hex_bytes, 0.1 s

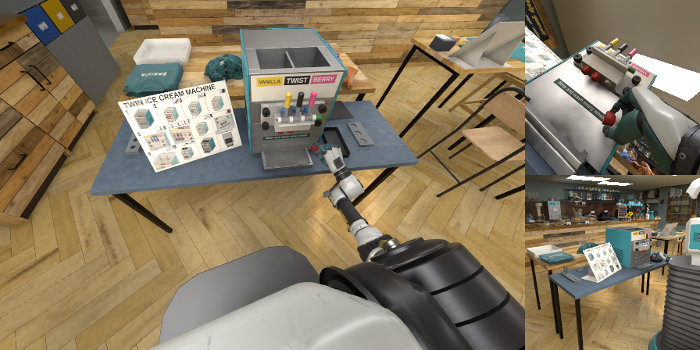R 245 563 530, -44 27 85, -30 -94 15, 13, tips 15 28 124, 15 66 126, 6 45 62, -10 42 56, -22 41 51. Base. Head -20 52. Camera 1386, 2 83 56, 100 -2 0

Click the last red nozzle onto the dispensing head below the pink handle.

82583E81678B85E95AFFF800800800800800800800800800800800800800800800800800800800800
